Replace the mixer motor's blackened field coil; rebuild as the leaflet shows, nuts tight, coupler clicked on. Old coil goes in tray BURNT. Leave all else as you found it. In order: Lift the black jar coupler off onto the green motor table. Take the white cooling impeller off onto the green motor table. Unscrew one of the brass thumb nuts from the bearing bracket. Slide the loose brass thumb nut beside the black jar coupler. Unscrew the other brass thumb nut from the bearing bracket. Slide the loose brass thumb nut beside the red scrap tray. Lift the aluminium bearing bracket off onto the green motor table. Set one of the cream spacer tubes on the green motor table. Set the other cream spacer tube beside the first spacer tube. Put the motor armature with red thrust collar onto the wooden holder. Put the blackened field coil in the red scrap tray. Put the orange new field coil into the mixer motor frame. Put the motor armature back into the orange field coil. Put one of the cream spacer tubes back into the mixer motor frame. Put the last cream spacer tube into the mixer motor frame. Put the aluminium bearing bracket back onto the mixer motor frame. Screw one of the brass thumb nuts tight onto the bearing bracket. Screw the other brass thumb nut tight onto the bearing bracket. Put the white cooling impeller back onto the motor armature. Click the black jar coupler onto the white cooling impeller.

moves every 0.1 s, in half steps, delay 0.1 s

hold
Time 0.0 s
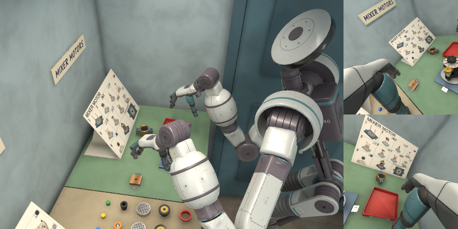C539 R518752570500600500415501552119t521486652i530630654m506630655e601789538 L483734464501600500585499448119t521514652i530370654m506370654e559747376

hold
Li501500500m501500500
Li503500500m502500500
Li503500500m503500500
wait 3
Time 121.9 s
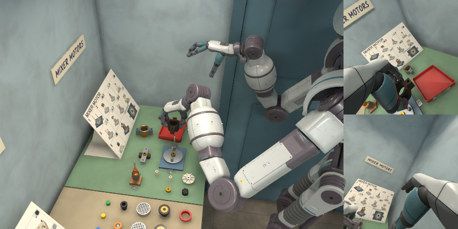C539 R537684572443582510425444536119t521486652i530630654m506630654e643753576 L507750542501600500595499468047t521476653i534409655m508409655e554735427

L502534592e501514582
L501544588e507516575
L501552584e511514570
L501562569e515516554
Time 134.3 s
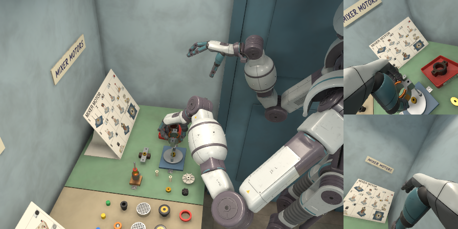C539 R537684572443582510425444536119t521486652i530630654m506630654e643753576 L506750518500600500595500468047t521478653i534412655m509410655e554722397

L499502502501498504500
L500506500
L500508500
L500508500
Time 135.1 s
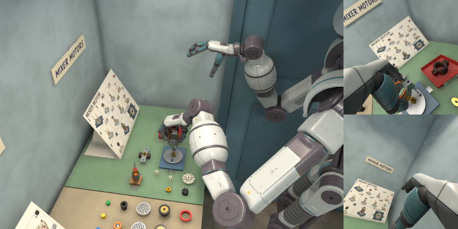C539 R537684572443582510425444536119t521486652i530630654m506630654e643753576 L506753518498600501595502469047t521478653i534412655m509410655e555723397

L500512500
L500530500t504469493m499514496
L500544500
L500542500
L500540500e510506493
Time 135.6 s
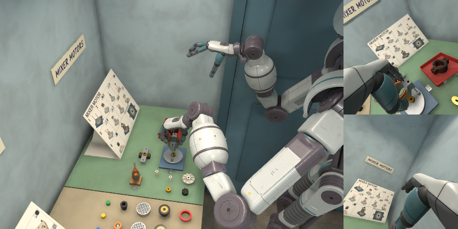C539 R537684572443582510425444536119t521486652i530630654m506630654e643753576 L506760518498600501595502469047t522478653i533411655m508411655e557725397

L500538500e508506494
L501540498
L502542499
L500528500
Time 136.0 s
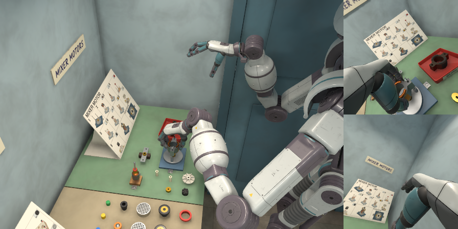C539 R537684572443582510425444536119t521486652i530630654m506630654e643753576 L506769518498600500595502468047t522478653i533411655m508411655e559727396

L499512502
hold
hold
hold
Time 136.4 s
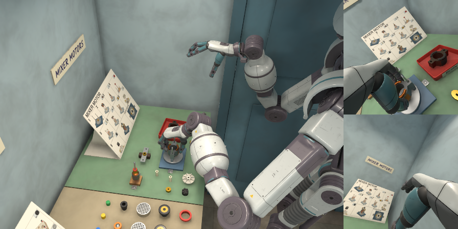C539 R537684572443582510425444536119t521486652i530630654m506630654e643753576 L506771518498600501595502468047t522478653i533411655m508411655e560728396

hold
Lt501484497i499508498m500507498
Lt500499500i500500501m500501500
Lt500501500i500499500m500499500
hold
Lt500500499i500499500m500499500
L502496501t500501500i500499500
L502480501t500504500i500495500m500495500
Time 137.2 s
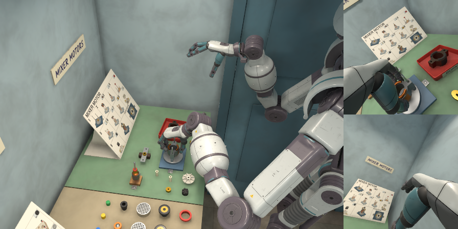C539 R537684572443582510425444536119t521486652i530630654m506630654e643753576 L506771518498600501595502469052t522481653i534409655m508408655e560728396

L500460500i500493499m500492499
L500444500t500501500i500495499m501493499
L500436500t500499500m501498499
L500432500t500498500m501501500e476476503
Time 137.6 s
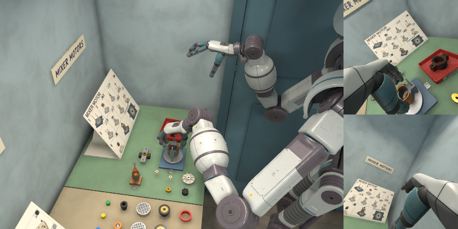C539 R537684572443582510425444536119t521486652i530630654m506630654e643753576 L506761518498600501595502468061t522483653i534403654m509401654e557725396

L495432496
L475440480501498498500
L450452458501494498500
L431468438499492498500
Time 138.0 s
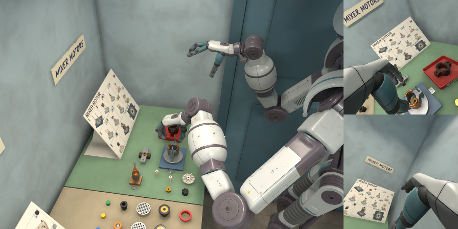C539 R537684572443582510426444536119t521486652i530630654m506630654e643753576 L501749514498600501595502470059t522482653i534403654m509402654e554719394

L423482429498492499500
L417490428500490500500t499500500e500462458
L415496427500490500500e501462461
L417500428501490498500e502466465
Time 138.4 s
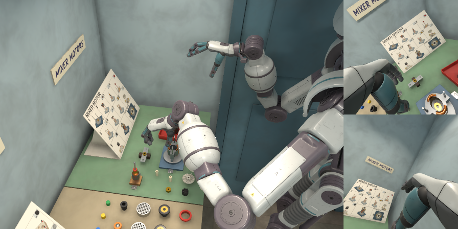C539 R537684571443581510426444535119t521486652i530630654m506630654e643753576 L485746500499600500597501477059t521482653i534403654m509402654e553712386

L419506428501492498500
L420510431500492500500
L425510436499492502500
L444512450499492502500
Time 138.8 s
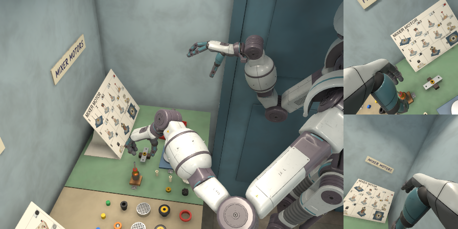C539 R537684572443582510425444536119t521486652i530630654m506630654e643753576 L469748486500600500598500482059t521482653i534403654m509402654e554707382

L462514466
L484510485500498500500
L493502496
hold
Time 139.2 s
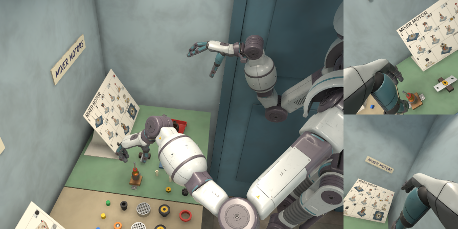C539 R537684572443582510425444536119t521486652i530630654m506630654e643753576 L464750481501600500599499484059t521482653i534403654m509402654e554707381

hold
L498514499t500498500i500501500m500502500
L497528497t500495500i500505500m500505500
L497546497t500492500i500508500m500508500
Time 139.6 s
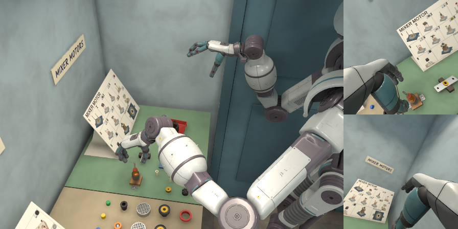C539 R537684572443582510425444536119t521486652i530630654m506630654e643753576 L463753481501600500599500484056t521480653i534404654m509405654e555708381

L499554498t500490500i500510500m500510500
L500560500t500498500i500501500m500501500
L500554500t501489498i499504499m500505498e508514502
L502542501t500501500i500501500m500502500e504510501
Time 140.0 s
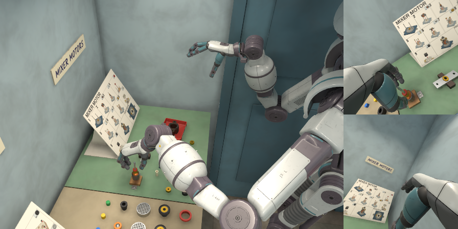C539 R537684572443582510425444536119t521486652i530630654m506630654e643753576 L463764481501600500599499484041t521472653i534411654m509411654e556712382

L500530500t500498501i500503501m500504501e504508501
L500516500t499500501i500502501m500502501
Lt500495500i500502500
Lt501483496i499508498m499508497
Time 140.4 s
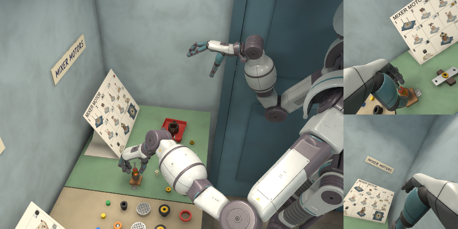C539 R537684572443581510426443535119t521486652i530630654m506630654e643753576 L463768481500600500599500484034t521469653i533414655m509415655e557713382

Lt500499500i500501500m500501500
Lt500502501i500500501m500500501
L501500502t499507502i501501501m500501502
L503502503i500505500m500504500
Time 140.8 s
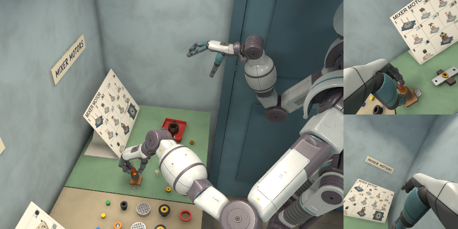C539 R537684572443582510425444536119t521486652i530630654m506630654e643753576 L463768481500600500599500484029t521466653i533416655m509418655e557713382

Li500506500m500506500
Lt500501500i500506500m500506500
Li500506500m500505500
Li500506500m500506500
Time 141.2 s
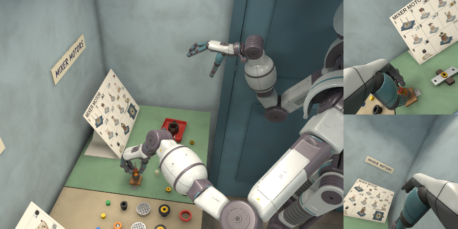C539 R537684572443582510425444536119t521486652i530630654m506630654e643753576 L464768481500600500599500484022t521467653i534424655m509425655e557713382

Li500506500m500506500
Li500506500m500506500
Li500506500m500506500
Lt500497500i500503500m500501500
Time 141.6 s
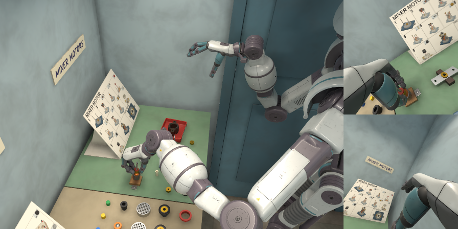C539 R537684572443582510425444536119t521486652i530630654m506630654e643753576 L464768481500600500599500484016t521468653i534431655m509432655e557713382

Lt501491498i499503498m500502498
Lt501486497i499504498m500503497
Lt501485496i499506497m499506497
Lt501487497
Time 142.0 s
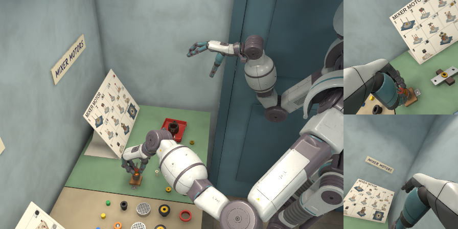C539 R537684572443582510425444536119t521486652i530630654m506630654e643753576 L463768481500600500599500484012t521464653i534432655m509432654e557713382

Li498508497m499507497
hold
hold
L500494500
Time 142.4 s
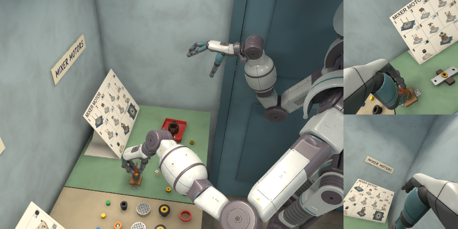C539 R537684572443582510425444536119t521486652i530630654m506630654e643753576 L463768481500600500599500484011t521464653i534432655m508433654e557713382

L502488501
L507474506
L515464513
L527450522
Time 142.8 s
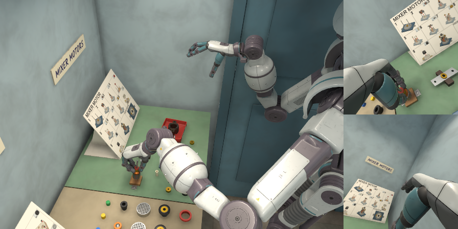C539 R537684571443582510425444535119t521486652i530630654m506630654e643753576 L465764482500600500599500484011t521464653i534432655m508434654e557712382

L539444532498500499500
L550440542m500505498
L561442553
L572444561
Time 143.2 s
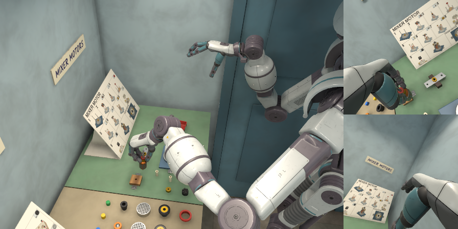C539 R537684572443582510425444536119t521486652i530630654m506630654e643753576 L474753490500600500599500484011t521464653i534432655m508434654e555712384

L577450564e484510535
L578456567e484514541
L580462569e483520549
L580476569498500499500e486526554
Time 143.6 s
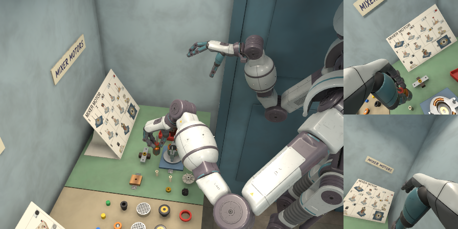C539 R537684572443582510426444536119t521486652i530630654m506630654e643752576 L490743503500600500599500484011t521464653i534432655m509434654e552715392

L575490564
L565506556
L552516544
L537528532
